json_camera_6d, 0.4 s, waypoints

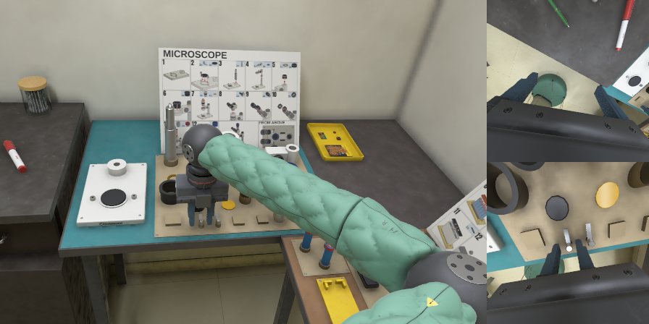R -99 133 915, -9 80 59, 98 -3 20, 30. L -618 -55 696, -9 80 59, 90 -19 40, 110. Camera 680, 10 -80 -59
{"right": {"position": [-0.099, 0.133, 0.915], "rotation": [-0.176, -0.600, 0.780, 0.980, -0.031, 0.197], "gripper": 0.030}, "left": {"position": [-0.618, -0.055, 0.696], "rotation": [-0.434, -0.567, 0.700, 0.896, -0.191, 0.401], "gripper": 0.110}}

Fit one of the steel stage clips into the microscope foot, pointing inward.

{"right": {"position": [-0.099, 0.134, 0.915], "rotation": [-0.173, -0.598, 0.783, 0.980, -0.028, 0.195], "gripper": 0.007}, "left": {"position": [-0.617, -0.056, 0.697], "rotation": [-0.434, -0.567, 0.700, 0.896, -0.190, 0.401], "gripper": 0.110}}
